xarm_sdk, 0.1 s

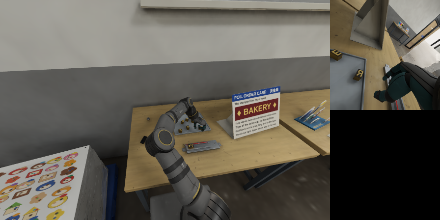R 466 -166 68, 7 -4 -100, -62 -78 -1, 20, tips 12 17 105, 13 62 106, 5 36 62. Base. Camera 24 144 625, 76 -14 -63, -18 -98 0
arm.set_servo_cartesian([466.2, -165.7, 68.0, -179.5, -4.4, -38.5])
arm.set_gripper_position(208)
arm.move_thumb(12.5, 16.9, 104.8)
arm.move_index(12.6, 62.2, 105.8)
arm.move_middle(5.5, 36.2, 61.8)
base.move(0.0, 0.0, 0.0)

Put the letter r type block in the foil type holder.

arm.set_servo_cartesian([499.4, -193.3, 63.8, -179.8, -6.7, -21.5])
arm.set_gripper_position(210)
arm.move_thumb(12.5, 17.0, 104.8)
arm.move_index(12.6, 62.7, 105.8)
arm.move_middle(5.5, 36.0, 61.4)
